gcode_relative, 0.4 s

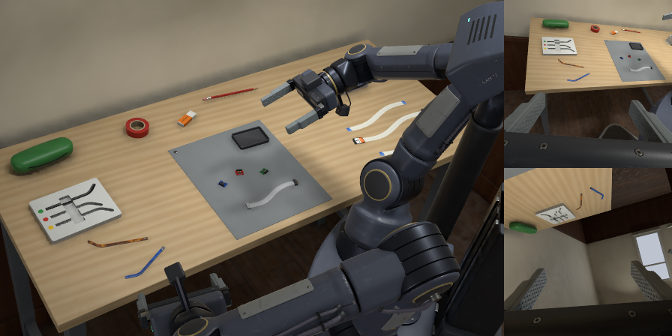R 339 -233 276, 65 65 -39, -65 74 14, 110. L 369 315 311, 40 -73 -55, -82 -56 15, 110. Camera 171 953 1250, 12 -71 -69, -95 -28 12

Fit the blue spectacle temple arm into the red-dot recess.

T1 G91 G1 X18.2 Y27.8 Z-4.8 A-4.8 B1.3 C0.4 S70.0
T2 G91 G1 X-0.2 Y-0.4 Z-0.5
